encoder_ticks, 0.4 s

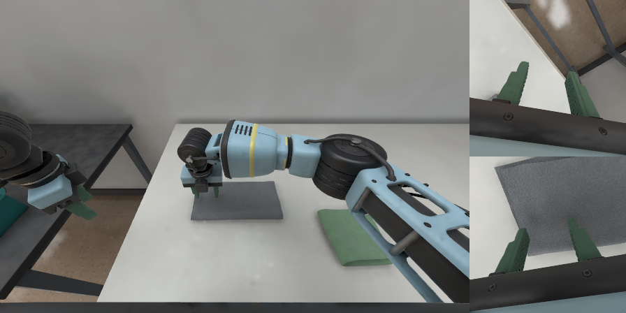R joints 108 -3 -93 75 -97 85 77, 474 93 853, -1 1 -100, 4 -100 -1, 53. L joints 126 79 -97 128 94 -91 0, 379 358 958, 1 0 -100, 76 64 0, 50. Torso joints 411. Base. Head 0 46. Camera 192 0 1319, 70 0 -72, 0 -100 0
3271,2012,985,2907,942,3010,2920,53,3485,2945,950,3509,3112,1012,2044,50,411,0,0,2048,2049,2568

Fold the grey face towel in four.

3261,1983,981,2869,937,3002,2931,53,3485,2958,952,3513,3113,1008,2035,50,411,0,0,2048,2049,2569
